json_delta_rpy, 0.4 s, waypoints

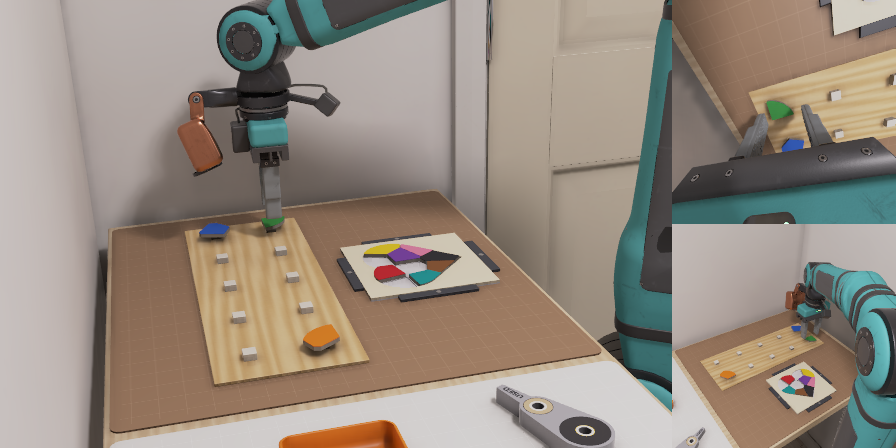R 360 -380 47, 0 1 -100, 40 92 1, 48. Camera 895 640 457, -49 -79 -36, -84 54 -5

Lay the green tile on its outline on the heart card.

{"arm": {"position": {"x": 2.3, "y": -4.8, "z": -20.4}, "rotation": {"roll": -0.2, "pitch": -0.1, "yaw": -0.4}}}
